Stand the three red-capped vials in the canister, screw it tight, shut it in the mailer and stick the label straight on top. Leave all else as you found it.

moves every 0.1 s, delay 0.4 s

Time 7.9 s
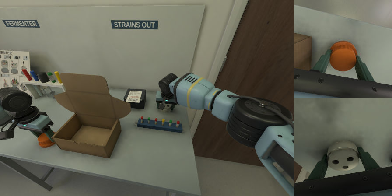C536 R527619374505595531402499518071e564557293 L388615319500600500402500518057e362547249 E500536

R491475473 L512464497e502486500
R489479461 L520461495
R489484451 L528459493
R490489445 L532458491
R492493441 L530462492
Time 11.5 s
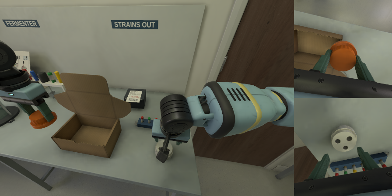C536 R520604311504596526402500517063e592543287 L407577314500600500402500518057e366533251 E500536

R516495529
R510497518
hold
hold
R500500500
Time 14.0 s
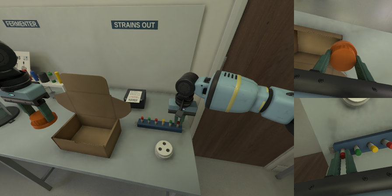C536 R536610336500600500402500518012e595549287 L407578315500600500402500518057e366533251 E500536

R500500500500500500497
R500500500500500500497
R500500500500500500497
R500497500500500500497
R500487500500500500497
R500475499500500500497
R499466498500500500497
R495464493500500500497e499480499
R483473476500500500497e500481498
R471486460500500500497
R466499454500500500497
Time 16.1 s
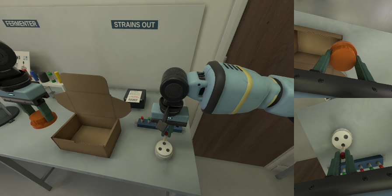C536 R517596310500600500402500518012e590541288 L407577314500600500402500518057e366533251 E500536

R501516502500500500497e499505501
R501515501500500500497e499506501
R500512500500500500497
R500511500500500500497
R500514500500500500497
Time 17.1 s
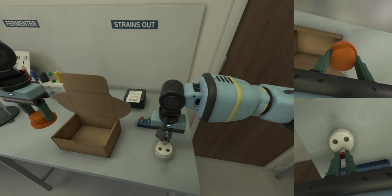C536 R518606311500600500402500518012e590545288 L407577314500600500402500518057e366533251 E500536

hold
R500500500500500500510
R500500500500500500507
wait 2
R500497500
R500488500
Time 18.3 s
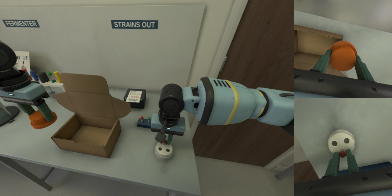C536 R518608311500600500402500518019e590547288 L407577314500600500402500518057e366533251 E500536

R490499547
R491502545
R492502536
R494500525
R497500512
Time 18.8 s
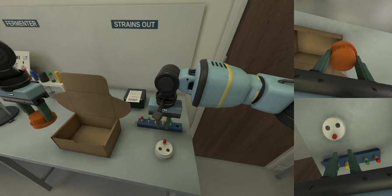C536 R515598323500600500402500518024e583542290 L407577314500600500402500518057e366533251 E500536

R499500504
hold
hold
R499508500e501500499
R499516500
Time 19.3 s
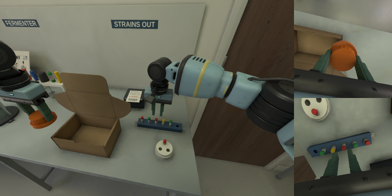C536 R511598340500600500402500518024e571544292 L407577314500600500402500518057e366533251 E500536

R498518500
R499518500
R499516501
R500514500
R500508500
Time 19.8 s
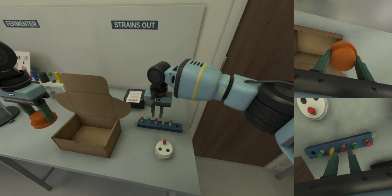C536 R511602340500600500402500518024e571545293 L407577315500600500402500518057e366533251 E500536

hold
hold
R500499500500500500495
hold
R500500500500500500495
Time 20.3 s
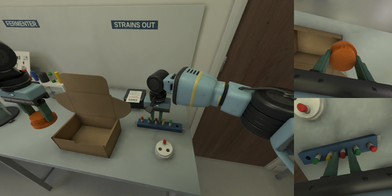C536 R510609340500600500402500518024e571549293 L407577315500600500402500518057e366533251 E500536

hold
R500500500500500500496
hold
hold
hold
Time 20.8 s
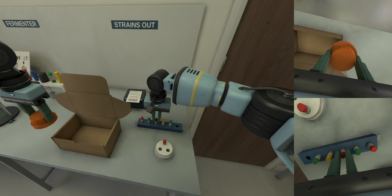C536 R511609340500600500402500518014e571549293 L407577315500600500402500518057e366533251 E500536

R500490500500500500497
R500479500500500500497
R500470500500500500497
R501468497500500500497e503482498
R507471483500500500497e517482496
R515478468500500500497e533485493
R518488457500500500497e538489491
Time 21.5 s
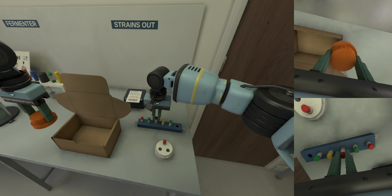C536 R510605340500600500402500518012e571547293 L407577315500600500402500518057e366533251 E500536

R516499449499500500497
R512505448499500500497
R509510450499500500497
R506509459499500500497
R503506470499500500497
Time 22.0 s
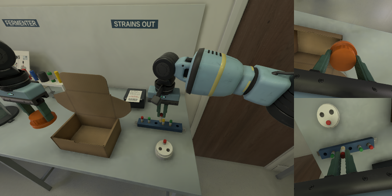C536 R515591331500600501402500518012e582538290 L407577314500600500402500518057e366533251 E500536

R501504483499500500497e505498498
R500502494500500500497
R500500500500500500497
R500500500499500500497
R500500500499500500497
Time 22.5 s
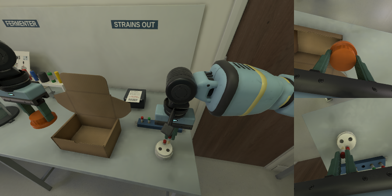C536 R520595305500600501402500518012e594540286 L407577314500600500402500518057e366533251 E500536

R500502500500500500497
R500508500500500500497
R501515500500500500505
R501515500
R500512500
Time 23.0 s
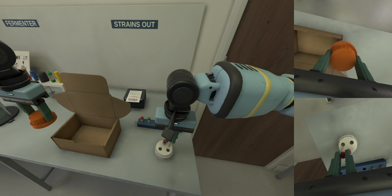C536 R520595303500600500402500518012e594539286 L407577314500600500402500518057e366533251 E500536

R500510499
R500509499
R500510500
R500512501
R500514501
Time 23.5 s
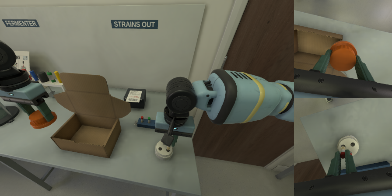C536 R520601303500600500402500518012e595542286 L407577314500600500402500518057e366533251 E500536

R500514500
R500509500
hold
hold
R500501500500500500510
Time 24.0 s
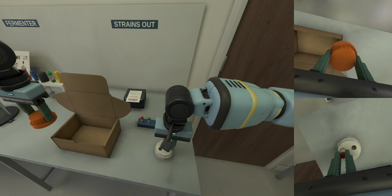C536 R520607303500600500402500518012e595546287 L407577314500600500402500518057e366533251 E500536

R500501500500500500507
R500500500
hold
R500498500
R500488500
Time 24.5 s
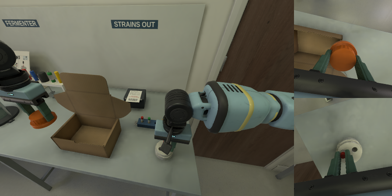C536 R520609303500600500402500518019e595547287 L407577314500600500402500518057e366533251 E500536

R498477501e497485500
R490471504500498500500
R481471512500496500503
R477475529500493500500
R478482545500492500500
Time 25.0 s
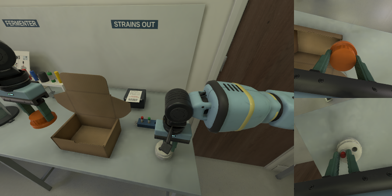C536 R520607303500600500402500518019e595546286 L407577314500600500402500518057e366533251 E500536

R481491555500491500500e464499509
R482500558500491500500e460502508
R478507553501492500500e454504507
R472511544501492499500
R470511532501493499503
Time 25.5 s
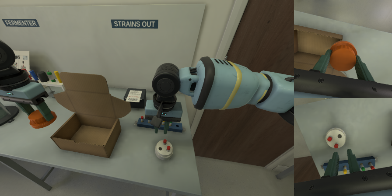C536 R511593315500600500400500509022e583539290 L407576314500600500402500518057e366533251 E500536

R472510520501495500500
R482506511
R493503504501499500500
hold
R501500500
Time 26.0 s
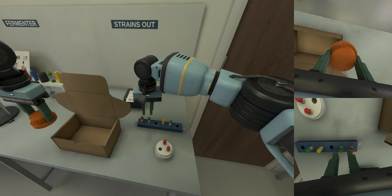C536 R498597340500600499400500494025e558543293 L407577314500600500402500518057e366533251 E500536

hold
hold
R499508500
R499516500
R499519500
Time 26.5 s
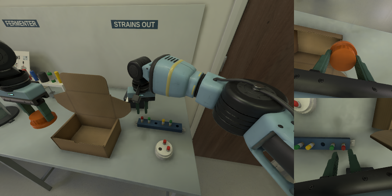C536 R494598343500600500400500492025e551544292 L407577314500600500402500518057e366533251 E500536

R500517500
R500516500
R500514500
R500508500
hold
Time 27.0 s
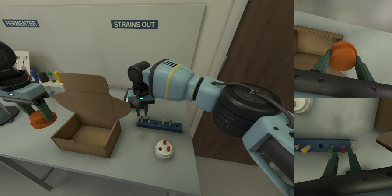C536 R493603343500600500400500492025e551547292 L407577314500600500402500518057e366533251 E500536

hold
R500500500500500500495
hold
R500500500500500500495
R500500500500500500495
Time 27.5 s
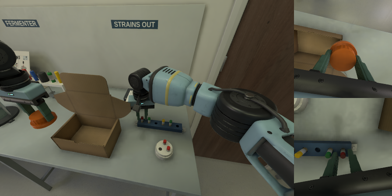C536 R493609343500600500400500492025e551550292 L407577314500600500402500518057e366533251 E500536

R500500500500500500495
R500500500500500500495
hold
R500500500500500500497
R500500500500500500497
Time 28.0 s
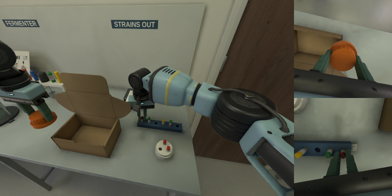C536 R493609343500600500400500492013e551550292 L407577314500600500402500518057e366533251 E500536

R500500500500500500497
R500500500500500500497
R500500500500500500497
R500500500500500500497
R500500500500500500497
R500500500500500500497
R500494500500500500497
R500484500500500500497
R500473499500500500497e501483499
R501466498500500500497e501479499
R506467491500500500497e513482500
R514477477500500500497e533486501
R522487464500500500497e546489501
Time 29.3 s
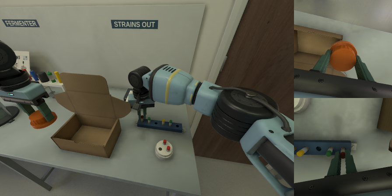C536 R493607343500600500400500492012e551549292 L407577314500600500402500518057e366533251 E500536

R525494456500502500497e550492498
R525501451499504500497e549497495
R524506449499505500497e545499493
R523509451499506500497
R518508458499505500497
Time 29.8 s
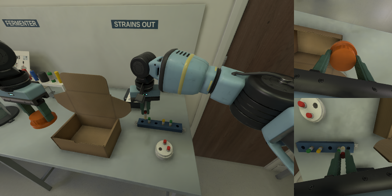C536 R499592334500600501400500492012e563540292 L407577314500600500402500518057e366533251 E500536

R512506469499504500497
R506503483499502500497
R502502494499501500497
R500501499499500500497
R500500500500500500497
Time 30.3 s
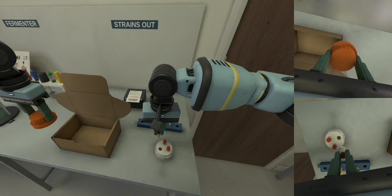C536 R511594309500600501400500500012e585539289 L407577314500600500402500518057e366533251 E500536

R500500500500500500497
R500502500500500500497
R499510501500500500497
R499517501500500500497
R500517501500500500497
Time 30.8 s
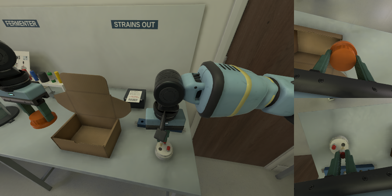C536 R513595304500600500400500502012e587540289 L407577314500600500402500518057e366533251 E500536

R501513501500500500497
R500512501500500500505
R500513500
R500516500e501504500
R500517500
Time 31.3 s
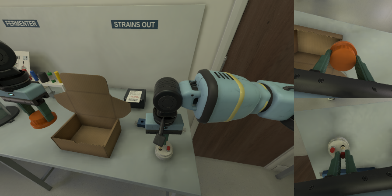C536 R513601305500600500400500502012e587543289 L407577314500600500402500518057e366533251 E500536

R500511500
hold
hold
R500500500500500500510 L513502499500495500500
R500499500500500500507 L527504498500489500500
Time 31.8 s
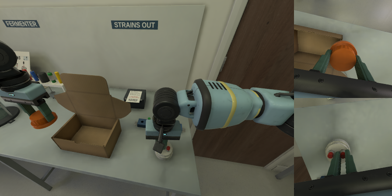C536 R513609305500600500400500502012e587546289 L407577315500600500402500518057e366533251 E500536

R500489500 L542506497500483500500
R501480500500502502507 L553507496500479500500
R503479500500509508500 L559508494500478500500e523490526
R506484501500516515514 L561508494500477499500e528489528
R509490501498523520500 L562508495500476499500e532489529
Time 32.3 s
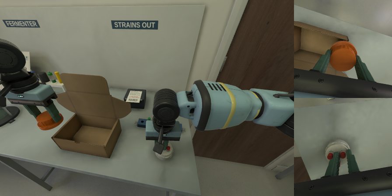C536 R513609305500600500400500502019e587547289 L415579314500600500400500507057e367533253 E500536

R510494500496527524511 L562508495501475499500e536489529
R511497500494528526500 L561509494500475500500e540489528
R511497499491528527510 L561509494500475500500e543491527
R511499498488526527500 L561508495500476499500e547492525
R511502498486524527510 L561508495501476499500e549493522
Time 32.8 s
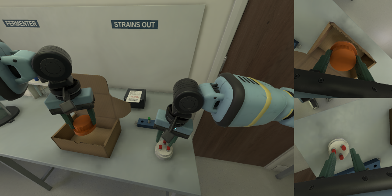C536 R515600305477597502407477529043e599547285 L446583312500600500406500465057e381527268 E500536

R510505498484523527500 L561509495501475499500e552494519
R510505499482522527511 L561509495500475499500
R509506499480519528500 L559508495500476499500
R509507500478517528510 L556507495500478499500
R510506501476514528500 L545506496500482500500e544499504
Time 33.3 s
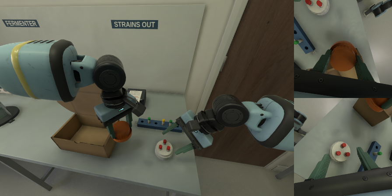C536 R521599304435576505452453574068e622559267 L479587309500600500431500428057e405522282 E500536

R511505502476511527506 L533505498501487500500
R510503503479509524500 L517502499501493499500
R507502503483506519500 L505501499
R503500502490503511500
hold
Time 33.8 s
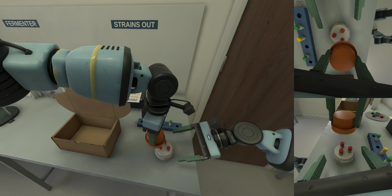C536 R526602304408538508499478598095e632572250 L507591307500600499464499407057e433522288 E500536

L500500500
hold
hold
hold
L508505502
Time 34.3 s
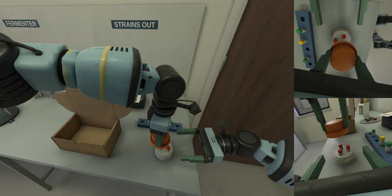C536 R529603305402518509510500600096e633580244 L510592306501600500468500405057e437522288 E500536

L515510503
L514516502500500501500
R501500500500500501500 L509520501
R500500500 L504523501
L501523500
L500519500
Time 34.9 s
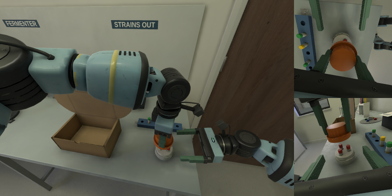C536 R529603305402518509509500600096e633580244 L514594307500600500468500405057e441524289 E500536

L500514500e501505501
L500511500e500502500
L500509500
L500505500
hold
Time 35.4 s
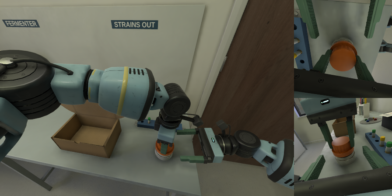C536 R529603305402517509509500600096e633581244 L516606307500600500468500405057e444530290 E500536

hold
L500503500501523500500
L500503500501546500500e497507502
L500503500500555500500
L499503501500557500500
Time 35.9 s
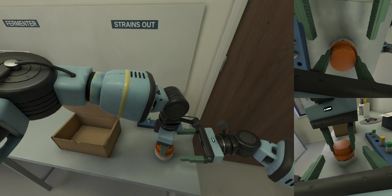C536 R529603305402517509509500600096e633581244 L516608308500600499468499405057e445531291 E500536

L499503501500557500500e496509502
L499502501500557500500
L500502501500557500500e498506501
L500502500500556500500
L500502500500557500500
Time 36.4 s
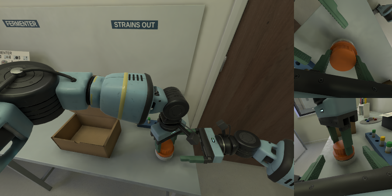C536 R529603305402517509509500600096e633581244 L516608307500600499408500461057e443535292 E500536

L500500500500553500500e498505501
L500489500500534500500
L500476500
L500469500
L500471499
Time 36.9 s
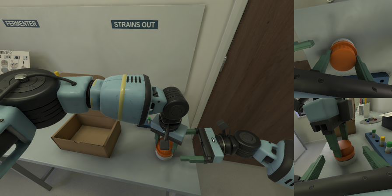C536 R529603305402517509509500600096e633581244 L516608308500600500419500559057e442539292 E500536

L500482500
L500493500
hold
hold
R490500500
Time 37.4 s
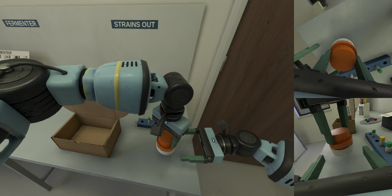C536 R529603305402517509509500600096e633580244 L516596307500600500433500574057e442534291 E500536

R480500500500500500497e491510509
R476501501e489512510
R477503502
R477504502
R479504501
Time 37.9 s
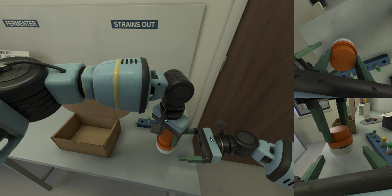C536 R526603305402517509509500600096e632581244 L516595307500600500433500574057e441533291 E500536

R488502501500500499500
R496500500500500499497
R500500500500500500500
R500500500500500500466
hold
